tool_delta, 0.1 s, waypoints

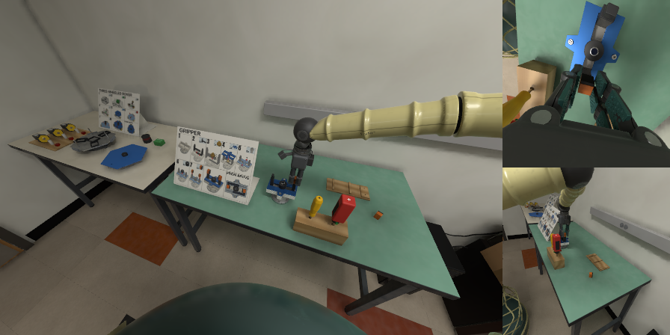R 189 512 510, 1 100 0, 33 0 94, 25. Base. Camera 659, 0 66 75, 100 0 0

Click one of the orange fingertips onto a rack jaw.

R500500499500501502512 B500500501
